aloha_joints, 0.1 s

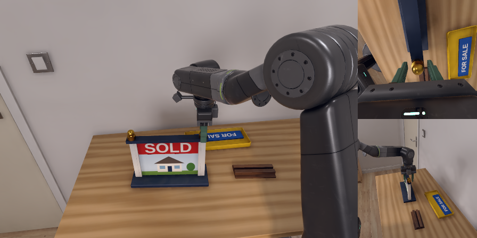R joints -28 35 68 0 76 123, 575 202 215, 0 0 -100, 100 -8 0, 48. Torso joints 412. Camera -43 293 682, 84 -1 -54, -3 -100 -3
[-0.492, 0.618, 1.187, -0.003, 1.334, 2.143, 0.43, 0.412]

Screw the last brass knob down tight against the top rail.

[-0.492, 0.619, 1.187, -0.002, 1.335, 2.150, 0.51, 0.412]
